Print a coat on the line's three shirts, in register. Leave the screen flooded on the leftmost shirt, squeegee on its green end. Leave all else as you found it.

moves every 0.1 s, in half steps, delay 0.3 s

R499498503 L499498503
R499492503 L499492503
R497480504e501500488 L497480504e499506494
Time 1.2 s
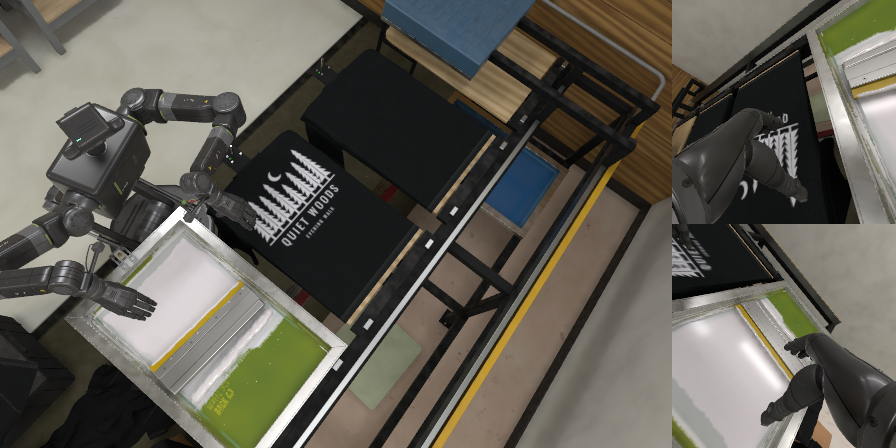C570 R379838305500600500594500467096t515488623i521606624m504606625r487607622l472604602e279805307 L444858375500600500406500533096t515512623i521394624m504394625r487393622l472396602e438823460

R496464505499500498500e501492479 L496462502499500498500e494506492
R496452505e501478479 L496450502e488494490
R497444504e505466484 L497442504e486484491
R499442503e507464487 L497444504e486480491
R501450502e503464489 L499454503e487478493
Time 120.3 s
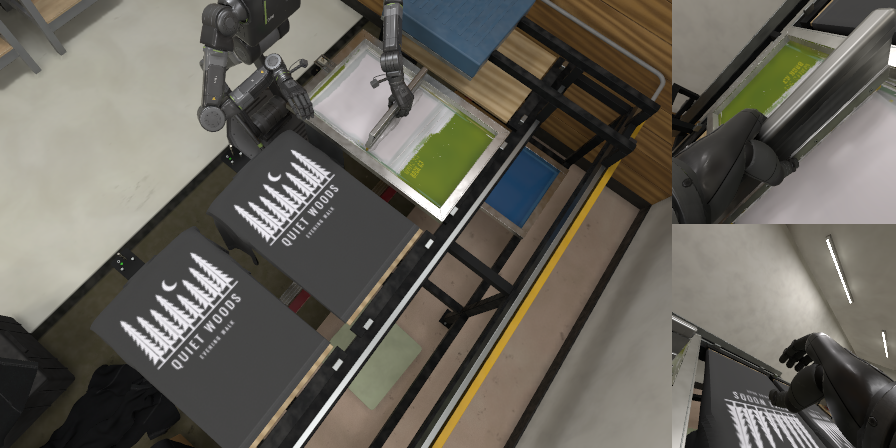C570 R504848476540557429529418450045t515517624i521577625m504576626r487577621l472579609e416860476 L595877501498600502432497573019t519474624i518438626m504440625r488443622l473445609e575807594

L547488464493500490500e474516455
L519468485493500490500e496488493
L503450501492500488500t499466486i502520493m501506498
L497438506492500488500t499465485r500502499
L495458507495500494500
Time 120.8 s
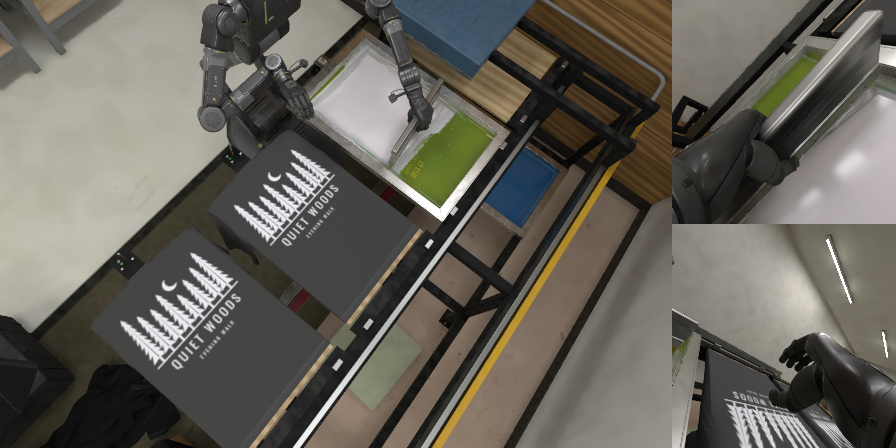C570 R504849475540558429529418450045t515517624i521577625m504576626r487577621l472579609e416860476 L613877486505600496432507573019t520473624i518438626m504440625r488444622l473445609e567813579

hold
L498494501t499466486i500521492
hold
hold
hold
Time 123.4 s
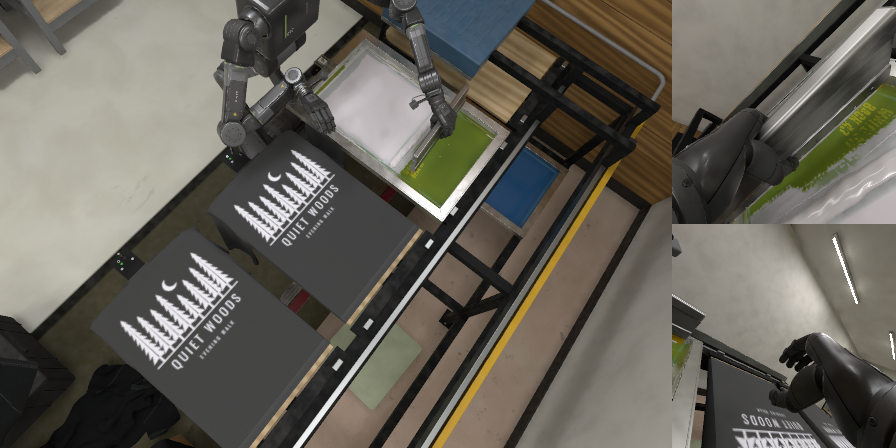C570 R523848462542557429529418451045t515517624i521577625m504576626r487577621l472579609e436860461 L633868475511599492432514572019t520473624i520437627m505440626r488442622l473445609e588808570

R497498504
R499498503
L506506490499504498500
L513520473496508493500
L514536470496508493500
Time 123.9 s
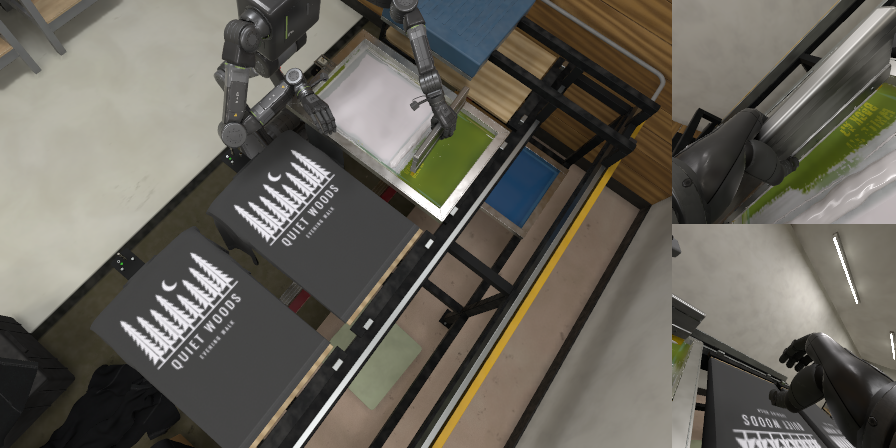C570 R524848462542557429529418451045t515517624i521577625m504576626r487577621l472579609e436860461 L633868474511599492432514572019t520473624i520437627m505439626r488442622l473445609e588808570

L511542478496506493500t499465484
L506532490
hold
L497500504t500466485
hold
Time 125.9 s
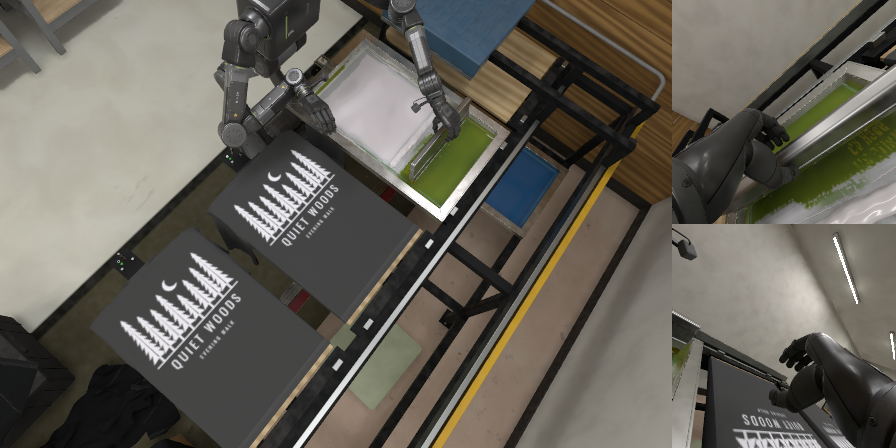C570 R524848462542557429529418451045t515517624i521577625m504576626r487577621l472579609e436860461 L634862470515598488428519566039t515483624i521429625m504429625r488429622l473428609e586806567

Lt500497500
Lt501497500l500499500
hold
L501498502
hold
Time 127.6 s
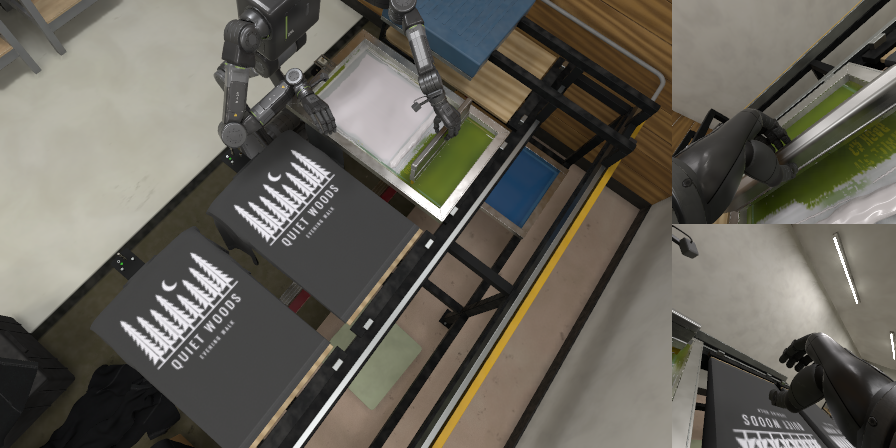C570 R524848462542557429529418451045t515517624i521577625m504576626r487577621l472579609e436860461 L634861470515598488428519567027t515479625i521435625m504438625r488438622l473435609e586806567

Li500504500m500500499r500506500l500505500
Li500504500r500501499l500505500
Li500504500m500498500l500505500
Li500505500
Lt501485497i500504498m500502499r500501499l500499500
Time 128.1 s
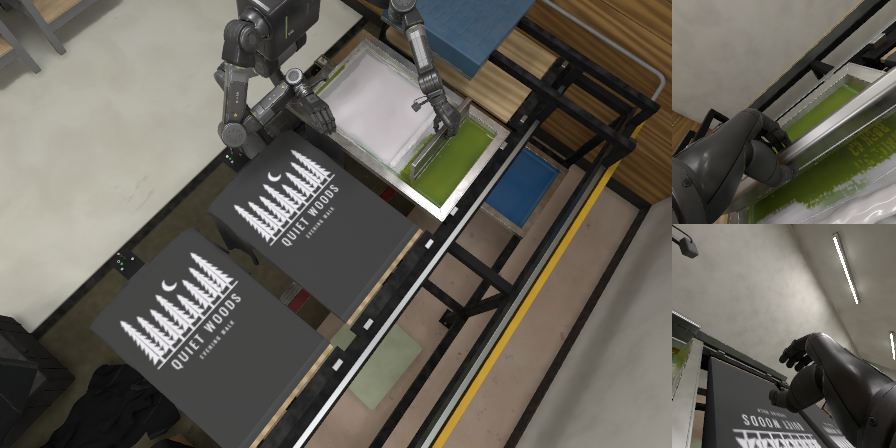C570 R524848462542557429529418451045t515517624i521577625m504576626r487577621l472579609e436860461 L634861470515598488428519567024t515481625i521442625m504442625r487445622l472444609e586806567

Lt502471492i499510495m500506497r500502499
Lt504460486i499517492m501508496r500503499
L499498503496500497500i499519491r501505498
L498500505487500489500i498520491m501509496l500501500
L495506507478500480500r501506498
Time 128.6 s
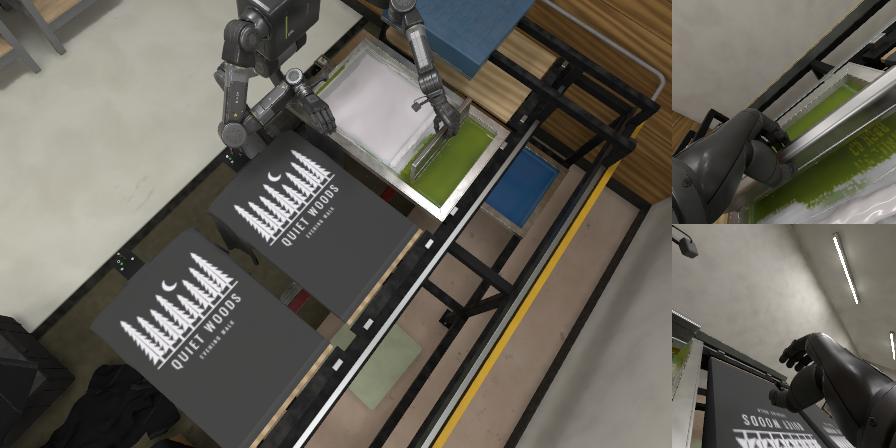C570 R524848462542557429529418451045t515517624i521577625m504576626r487577621l472579609e436860461 L634861470515598488428519567020t515477624i521442625m504442624r487444621l472444609e586806567

L498512505474500475500i498521491l501503499
L503514501473500474500
L507518496475500473500e505544518
L511522494474500471500t501463486i504521491m500508497e500554509
L511524494475500473500
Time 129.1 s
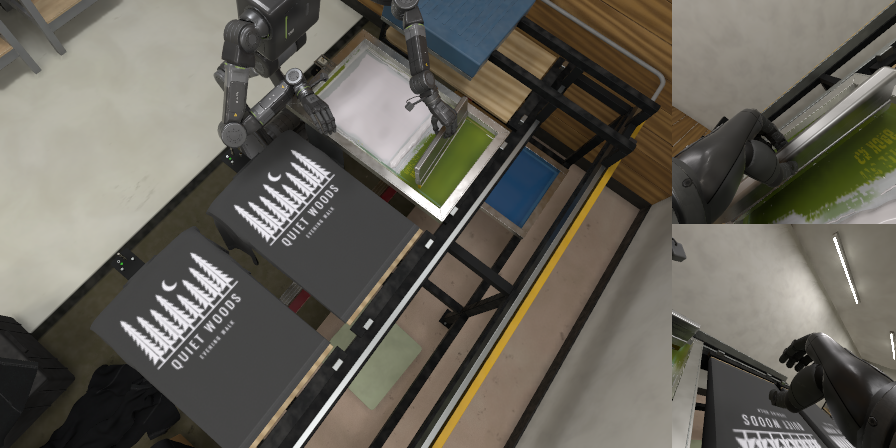C570 R524848462542557429529418451045t515517624i521577625m504576626r487577621l472579609e436860461 L635863470531591472433542562019t517477624i516442625m504443624r488446621l473447609e590809574

L509528495476500476500
L508530498481500481500t499463486i504522490m500507497r500502499
L504536498485500485500
L503540501491500491500
L498542501494500497500t500462486i502520492m501506498r500502499
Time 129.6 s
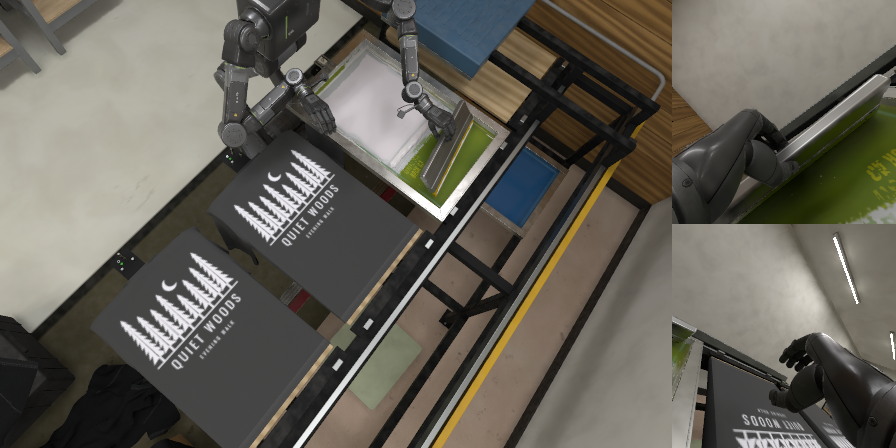C570 R524848462542557429529418451045t515517624i521577625m504576626r487577621l472579609e436860461 L637868467548576456445565551019t516478625i516442625m504444624r488447621l473447609e589821576

L498538505
L500536504
L504530503
hold
hold
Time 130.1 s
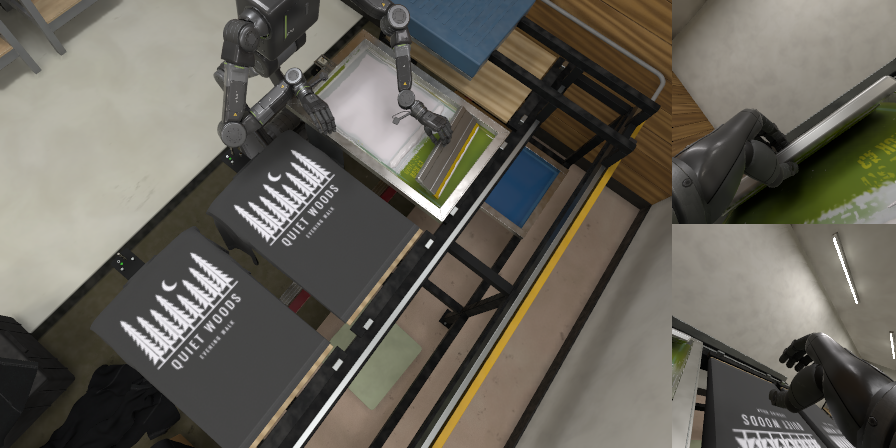C570 R523848462542557429529418451045t515517624i521577625m504576626r487577621l472579609e436860461 L637875467555567450451574546022t515478625i517442625m504442625r487445621l473447609e586833575

Lt500462486i503521491m501509496r501503499
Lt499474493i503515495m500506498r501502499
L503522501t499494499i501503499m500502499r500501500
L501526502t500501500i498500500m500499500r499500500l500499500
L499524503505500506500i498499499r499499500l500498500
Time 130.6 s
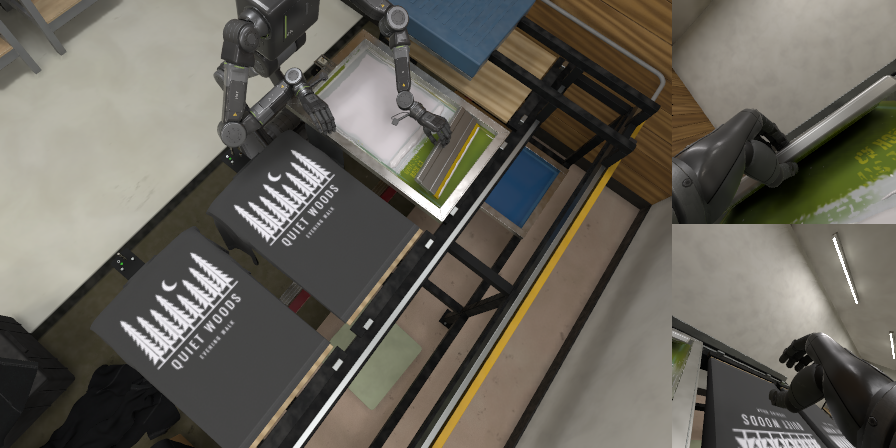C570 R523848462542557429529418451045t515517624i521577625m504576626r487577621l472579609e436860461 L637876468555566449451575545022t515478625i518441625m504441625r488444621l473447609e585833575

L498516505t500498499i499499499m500498500r500498500l500497500e499496498
L496510509t500497499i499499500m500498500r500497500l500497500
L492506511t500499499i500492500m500492500r500492500l499491500
L487504514t500502500i502486500m500488500r500486500l499486501
L483496515t499502500i503487499m500488500r500486500l499484501
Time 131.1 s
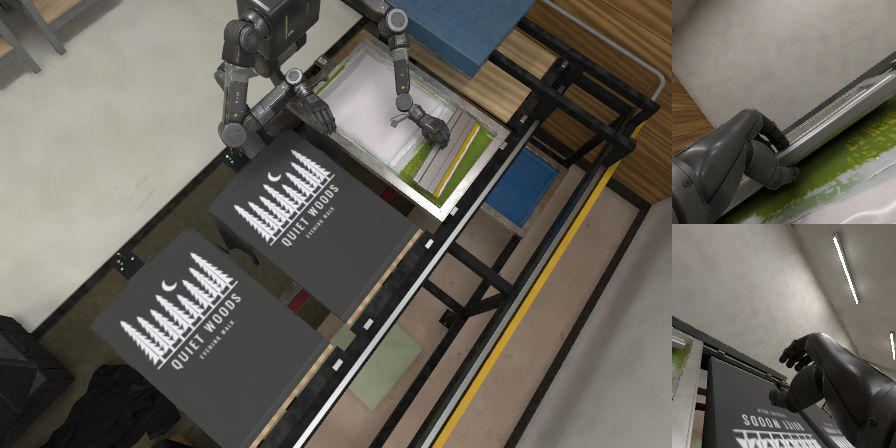C570 R524848461542557429529418451045t515517624i521577625m504576626r487577621l472579609e436860461 L636881468554569451450573547032t515485625i517437625m504438625r487441621l473445609e585835574

L480480517505500504500i502494499m500494500r501490500l500488500
L476456519510498511500t499502500i503500500m500499500r501497500l500492500
L467420524517496520500t500499500i502502500e535420529
L457394527525494530500t500497500e536390526
L452380529530492536500t500497500i500501500e526374516
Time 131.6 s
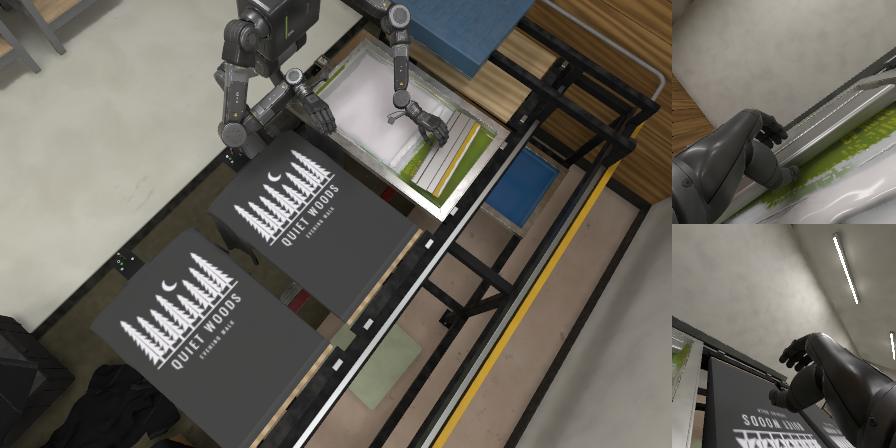C570 R524848462542557429529418451045t515517624i521577625m504576626r487577621l472579609e436860461 L632878472551572454446569549045t515484624i520424625m504425625r487424621l473425609e588831580

L443386534534492539500
L432396542533496537500
L419416553530498536500
L415432562526498534500e502432526
L417442561524500528500e499442523
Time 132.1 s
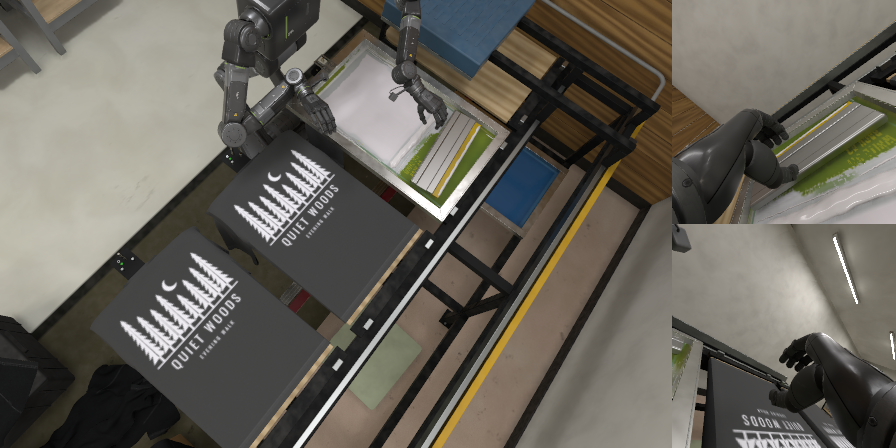C570 R524848461542557429529418451045t515517624i521577625m504576626r487577621l472579609e436860461 L618852481528593477428537558041t515481624i521425625m504426625r488425621l472423610e594804585

L434458547517500520500e498460519
L457474531512500514500
L481488515
hold
L501498502
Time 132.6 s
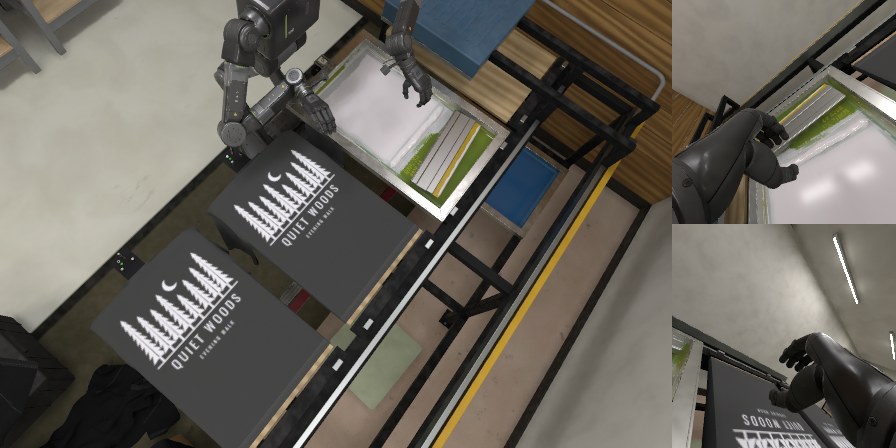C570 R524848462542557429529418451045t515517624i521577625m504576626r487577621l472579609e435860461 L600841494509599493422512562041t515481624i521425625m504426625r488425621l472423610e594792590

hold
hold
hold
hold
hold
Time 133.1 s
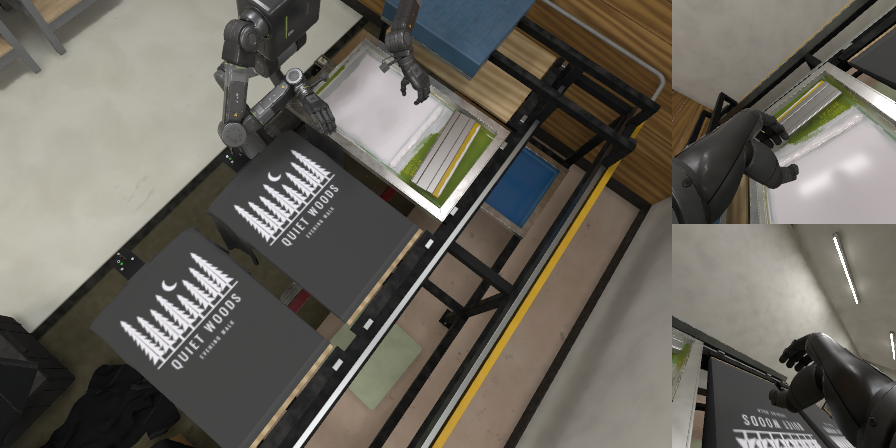C570 R524848462542557429529418451045t515517624i521577625m504576626r487577621l472579609e436860461 L599840495507600495422509562041t515481624i521425625m504426625r488425621l472423610e594791591

hold
hold
hold
hold
hold
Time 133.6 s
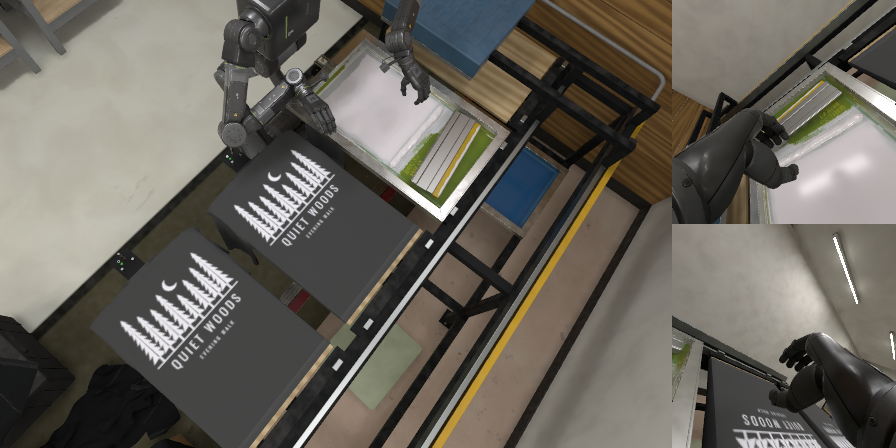C570 R524848462542557429529418451045t515517624i521577625m504576626r487577621l472579609e436860461 L599840495507600495422509562041t515481624i521425625m504426625r488425621l472423610e594791591

done
